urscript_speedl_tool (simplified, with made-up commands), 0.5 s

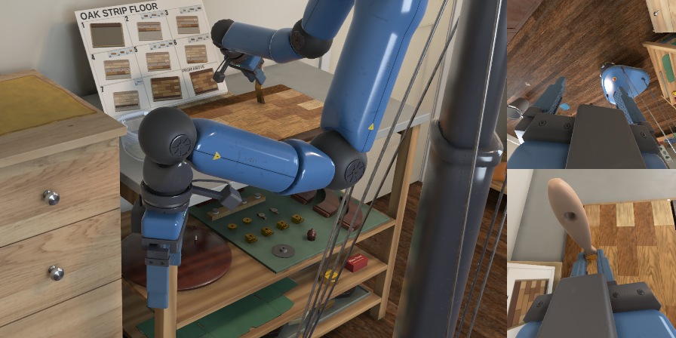R 59 708 1980, 43 71 55, 79 0 -62, 22. L -85 618 860, 0 100 0, 7 0 100, 94. Base. Camera 1626, 3 45 89, 100 -7 0

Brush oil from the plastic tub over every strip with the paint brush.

right: speedl(in_tool([-0.212, -0.057, -0.206, -0.01, -0.21, 0.00]), a=5)
right: rq_move(255)
left: speedl(in_tool([0.000, 0.000, 0.000, 0.00, 0.00, 0.00]), a=5)
left: rq_move(0)
set_base([0.000, 0.000, 0.000])
